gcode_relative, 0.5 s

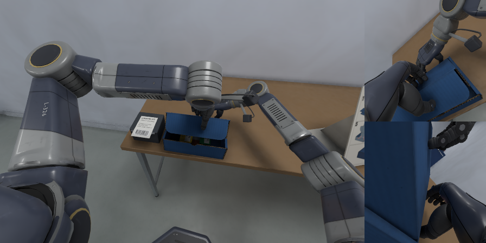R 599 23 853, 14 32 -94, -12 95 30, 64, tips 15 7 124, 21 86 125, 4 86 125, -13 87 122, -27 89 109. L 467 25 963, 2 0 -100, -100 -5 -2, 48, tips 15 -16 124, 21 -78 125, 4 -79 125, -12 -77 121, -28 -79 109. Base. Head 13 45. Camera 112 19 1309, 68 16 -71, 23 -97 0

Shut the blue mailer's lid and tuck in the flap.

T1 G91 G1 X0.0 Y0.0 Z0.0 A0.0 B0.0 C0.0 S63.6
T2 G91 G1 X-7.4 Y-0.2 Z-21.8 A1.2 B-19.9 C0.1 S44.0
T2 M100 (thumb) 0.0 -1.8 0.3
T2 M100 (index) 0.0 1.1 -0.2
T2 M100 (middle) 0.0 -1.1 -0.9
T2 M100 (ring) 0.0 1.0 0.1
T2 M100 (little) -0.1 2.0 0.1
